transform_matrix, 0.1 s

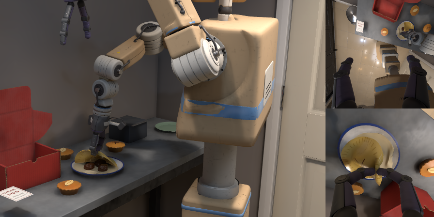R 443 -71 65, 14 2 -99, -10 100 0, 0, tips 0 -17 130, 0 0 130. L 399 154 493, 1 0 -100, 0 -100 0, 126, tips 0 75 146, 0 -74 147. Base. Camera -261 1464 681, 28 -92 -26, -95 -30 3
right matrix: -0.985 -0.098 0.143 0.443 -0.096 0.995 0.019 -0.071 -0.144 0.005 -0.990 0.065; gripper: 0.000; thumb: 0.000 -0.017 0.130; index: 0.000 0.000 0.130
left matrix: 1.000 0.000 0.010 0.399 0.000 -1.000 -0.002 0.154 0.010 0.002 -1.000 0.493; gripper: 0.126; thumb: 0.000 0.075 0.146; index: 0.000 -0.074 0.147
base: 0.000 0.000 0.000

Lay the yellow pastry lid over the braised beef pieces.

right matrix: -0.984 -0.098 0.147 0.441 -0.096 0.995 0.020 -0.053 -0.148 0.006 -0.989 0.045; thumb: 0.000 -0.010 0.126; index: 0.000 -0.009 0.124
left matrix: 1.000 0.000 0.010 0.399 0.000 -1.000 -0.002 0.155 0.010 0.002 -1.000 0.493
